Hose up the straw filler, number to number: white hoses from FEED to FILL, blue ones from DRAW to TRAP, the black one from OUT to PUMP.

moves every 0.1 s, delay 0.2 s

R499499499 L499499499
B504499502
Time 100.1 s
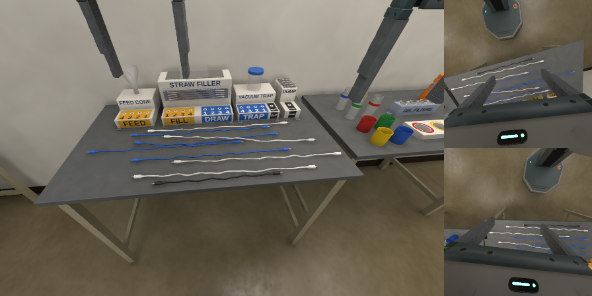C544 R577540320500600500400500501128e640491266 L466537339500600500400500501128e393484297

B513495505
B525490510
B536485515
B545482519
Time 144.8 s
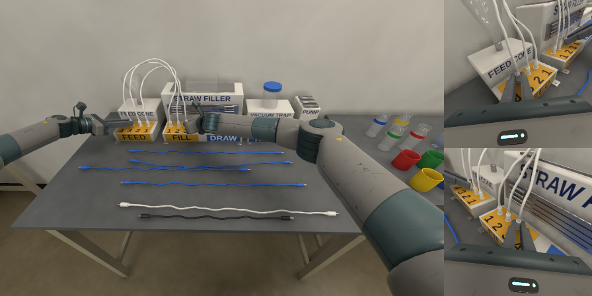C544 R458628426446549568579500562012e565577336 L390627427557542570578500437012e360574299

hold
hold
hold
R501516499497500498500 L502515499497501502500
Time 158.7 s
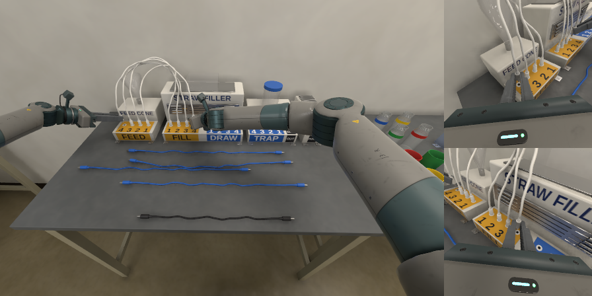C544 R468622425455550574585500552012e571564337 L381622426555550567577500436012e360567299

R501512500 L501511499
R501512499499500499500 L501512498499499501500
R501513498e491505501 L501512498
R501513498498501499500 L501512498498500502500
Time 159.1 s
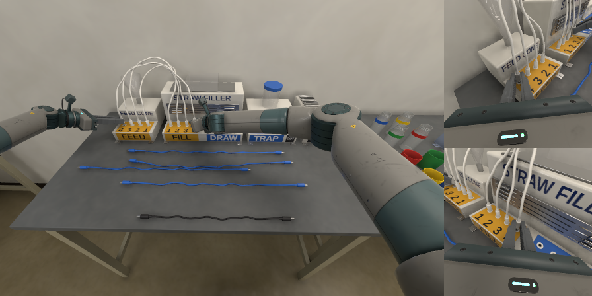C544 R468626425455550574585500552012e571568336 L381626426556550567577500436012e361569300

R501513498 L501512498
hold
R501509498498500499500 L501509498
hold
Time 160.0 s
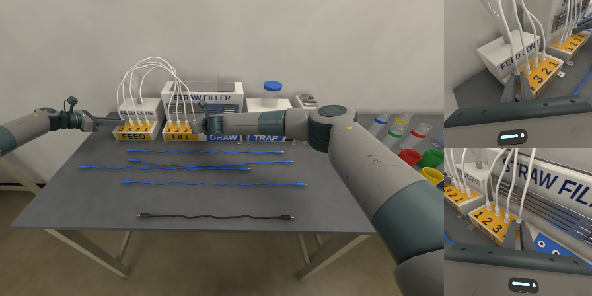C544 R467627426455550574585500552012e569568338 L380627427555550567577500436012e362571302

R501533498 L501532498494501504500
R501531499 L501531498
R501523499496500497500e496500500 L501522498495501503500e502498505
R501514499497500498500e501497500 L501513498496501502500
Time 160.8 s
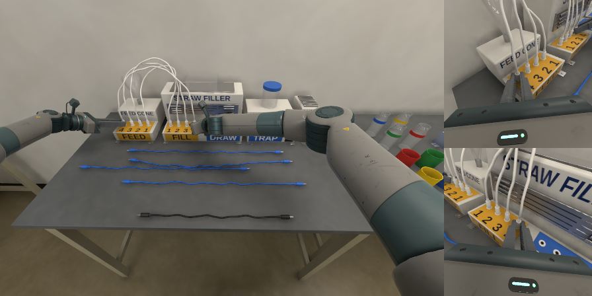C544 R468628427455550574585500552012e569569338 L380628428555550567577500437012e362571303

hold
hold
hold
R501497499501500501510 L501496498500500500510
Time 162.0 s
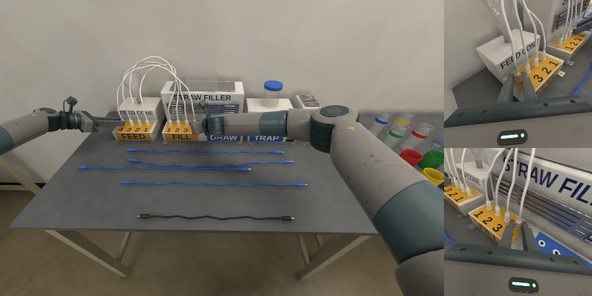C544 R469627423455550574585500552022e574567336 L380627425555550567577500436022e360568298

R549479460492493487500 L487478464492508518500
R555484464489489481500e529420492 L495483467489510523500
R557491471486487476500e515413490 L504489472487511526500
R557494477484486474500e506423489 L509493475487512527500
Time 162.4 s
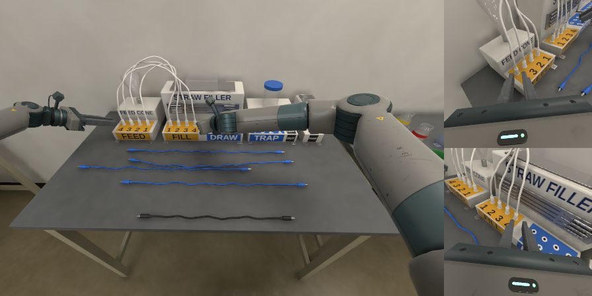C544 R481619412456557569582495556022e588551335 L375619415552560561573506432022e354557291

R557495481483486473500e501440489 L513495478487512528500
R556496482483485473500 L515496479487512528500
R556496482483485473500 L518497481487512529500
R556497482483484472500 L519498481487512529500e524473525
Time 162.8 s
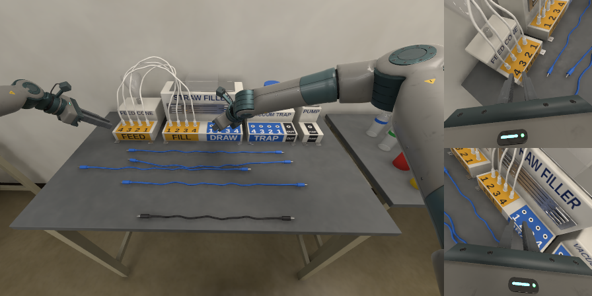C544 R500618405467579552569483570022e591529331 L377618407537582544559516421022e356544293

R556499483483484472500 L520499483487512529500e527478527
R556500483483484472500 L520500484487512528500e529485529
R555501484483484472500 L521502485487512528500e534486533
R555501485483485472500 L521503485487512528500e537490535
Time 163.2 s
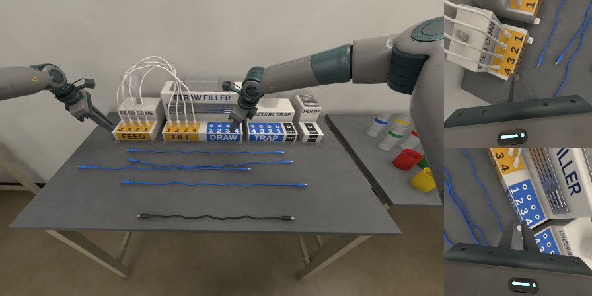C544 R518618400487594532549478584022e590524329 L383618401512595527542520411022e363535301

R556503485483485472500 L521505485487512529500e540494536
R557504486483485472500 L521506486487512529500e543497536
R557507486483485472500e479516509 L521509487487512529500e545505537
R557510487484485472500e482522510 L520511488487512528500e547510537
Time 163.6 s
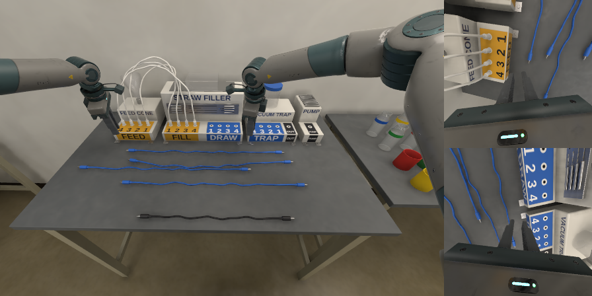C544 R536619395513598514527483595022e584523330 L390619396484598513523516404022e374532311

R556516487486487475500e491529510 L519515489488511526500e546516535
R554521489489489479500e501532508 L517519491489510524500e542523530
R543526490492493486500 L513522493492508518500e534526525
R529527493495496491500 L509523494495505513500
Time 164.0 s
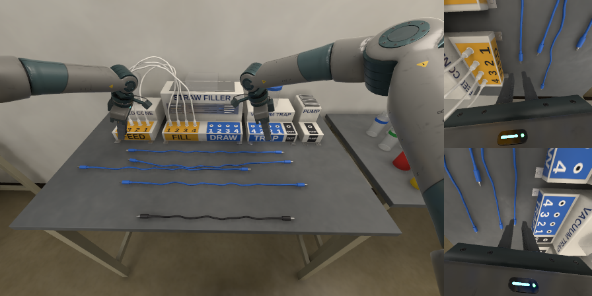C544 R554623391541591502507495600022e582530332 L396624393455589503506506400022e388535322

R515519495498498496500 L505517496497503507500
R506510497
hold
hold
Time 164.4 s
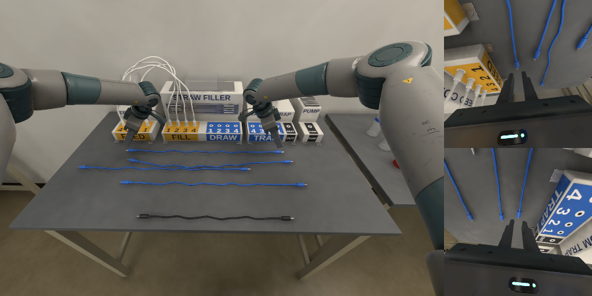C544 R563631389550587499502500600022e583535333 L399631391443582501499500400022e393540326

hold
hold
hold
hold
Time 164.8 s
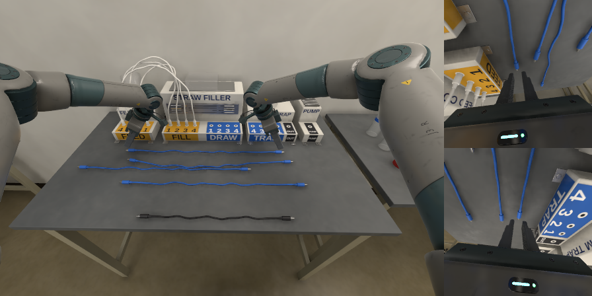C544 R564631390550587499502500600022e583536333 L399631391443582501499500400022e394541326

R500500499 L500500499
hold
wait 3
R502508500 L500508499500499500500
R503517500e499521504 L499516499
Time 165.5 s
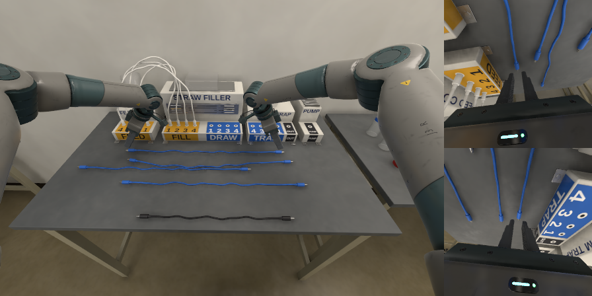C544 R564631390550587499502500600022e583536333 L399631392443582501499500400022e394541326

R503524500e502530504 L499523499
R502525500e500529504 L499524500
R502521499e498522503 L501520499
R501515499e497516502 L501515499
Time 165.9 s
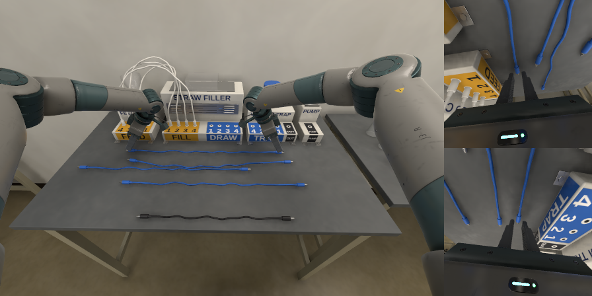C544 R564638390550587499502500600022e584543334 L398638392443582500500500400022e395545327

R501508499
L500503498
hold
R500501498500500500478 L500501499500500500478
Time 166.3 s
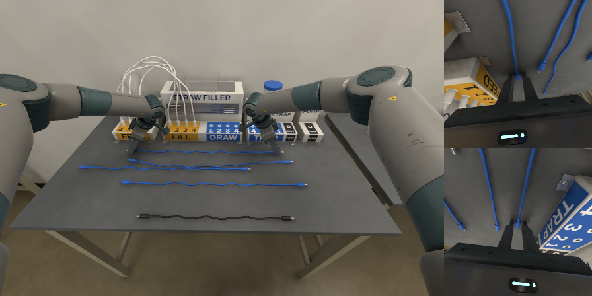C544 R564642390550587499502500600022e584546335 L398642392443582500500500400022e395547328

hold
hold
hold
hold
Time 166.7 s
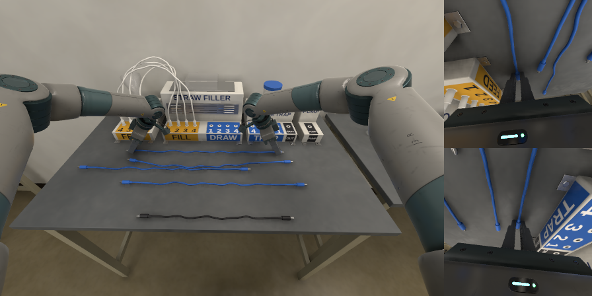C544 R564642390550587499502500600012e584546335 L398642392442582500500500400012e395547328

hold
R501488500 L500488499
R501474500 L500474499500499500500
R502453499500501500500 L501453499500497499500
R503440497500504501500 L504440496500494498500
R506436493501510505500 L509436493501486494500
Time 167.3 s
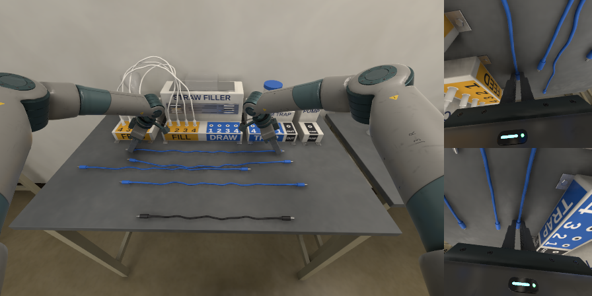C544 R564637390550587499502500600012e585541333 L398637391443582500500500400012e394543326

R508441490501516511500 L514440489501479490500
R508450487502520516500 L521449486503473484500
R508459484503522520500 L527458483505472480500
R506465481506521522500 L532465480507472478500
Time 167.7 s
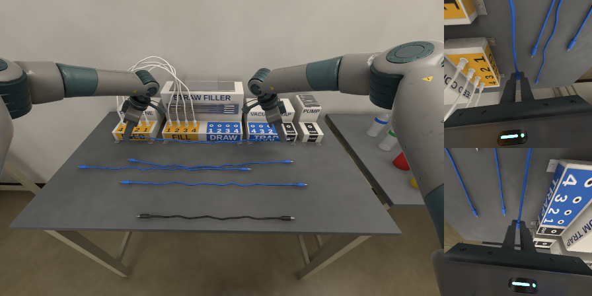C544 R566618389543590495513499599012e593531330 L401618390450586492516501401012e392534324

R503469479508520524500e557487471 L536469479509473477500e473488480
R501472479509519524500 L540472479511474477500e470490478
R499475480510519523500 L543475479513475477500e467493475
R497477481511518523500 L546477479515476478500e465496472
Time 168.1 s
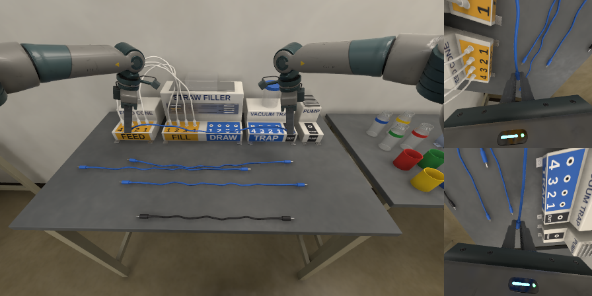C544 R568606383518598494537499593012e612525320 L412606384476596488547501412012e383529317

R495478481513517523500 L548478479517478478500e465497470
R495478480515514524500 L552478478519481478500
R495479479516511524500 L554479478521485478500
R497480480518507526500 L556481480523490477500
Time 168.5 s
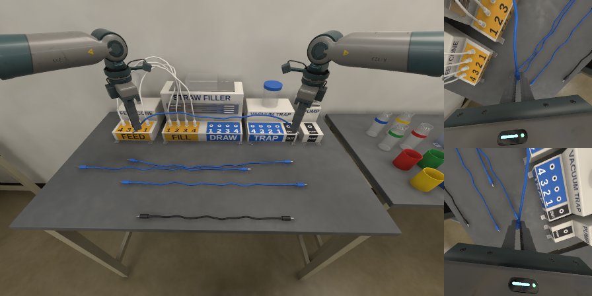C544 R566599377492599507555499583012e631525306 L427599378501600503569501428012e371527307

R498481483519504527500 L557482483525495476500
R495484488520502527500 L561485488525498477500e477515480
R490486494520500525500 L566487492525500478500e489514492
R483489499518500522500 L573489497522501480500e505511509
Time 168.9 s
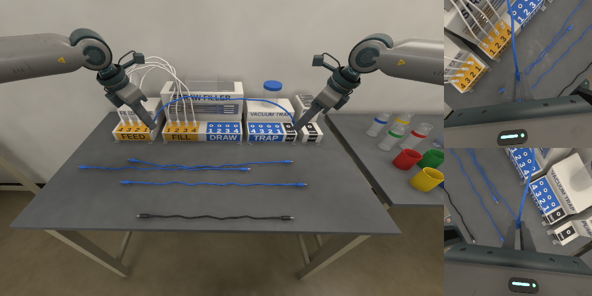C544 R565593371465590528562500578012e650534289 L444593373524592531577501437012e361531298

R479491505515500519500 L579491503519502483500
R476494513511500514500 L582494511514502487500
R476497522507500509500 L581497520509501492500e549507550
R475499532e483499530 L578499530505500495500e560503553
